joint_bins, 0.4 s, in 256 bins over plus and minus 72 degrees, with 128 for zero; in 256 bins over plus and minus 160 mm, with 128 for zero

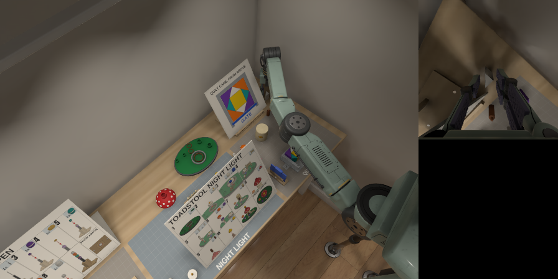R joints 15 96 94 35 83 93 9, 824 -374 47, 0 0 -100, -85 -53 0, 33. Torso joints 613. Base. Camera 392 419 1119, 40 -33 -86, -76 -63 -11

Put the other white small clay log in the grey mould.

128 128 128 128 128 128 128 15 128 128 128 128
